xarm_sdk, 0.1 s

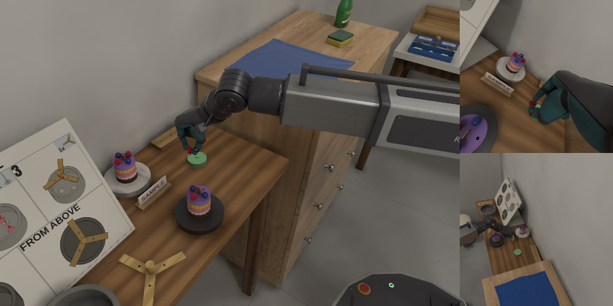R 783 44 933, 0 -1 -100, 95 -30 1, 0, tips 15 37 122, 16 64 122, 7 34 79, -8 30 72, -17 31 64. Base. Camera 486 648 1495, 23 -72 -65, -94 -33 3
arm.set_servo_cartesian([783.1, 43.9, 932.8, 179.7, 0.4, 72.5])
arm.set_gripper_position(0)
arm.move_thumb(15.1, 36.6, 122.3)
arm.move_index(15.9, 63.6, 122.3)
arm.move_middle(6.8, 33.7, 79.1)
arm.move_ring(-8.3, 29.7, 71.6)
arm.move_little(-17.0, 30.7, 63.5)
base.move(0.0, 0.0, 0.0)

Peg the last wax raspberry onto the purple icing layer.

arm.set_servo_cartesian([748.3, 83.3, 932.9, 179.8, -0.1, 74.4])
arm.move_thumb(15.9, 41.3, 121.0)
arm.move_index(15.6, 60.1, 122.3)
arm.move_middle(6.8, 33.6, 79.0)
arm.move_ring(-8.5, 29.5, 70.3)
arm.move_little(-17.0, 31.1, 65.2)
base.move(0.0, 0.2, 0.0)
